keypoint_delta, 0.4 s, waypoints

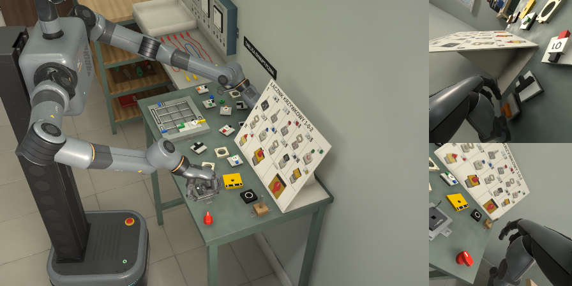R -33 1150 1012, 18 93 -31, 96 -10 25, 39, tips 17 8 116, 27 84 117, 6 44 75, -13 40 67. L 183 1256 1554, 42 90 14, -49 10 86, 21, tips 17 -21 107, 26 -72 109, 6 -44 75, -13 -40 67. Camera 1292, 0 67 74, 100 1 0

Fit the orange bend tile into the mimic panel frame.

R500500500504499502496500499t500500500i500500500m500500499r500500500 L501517500497501505502500498t501500500i501500500m500500500r500500500
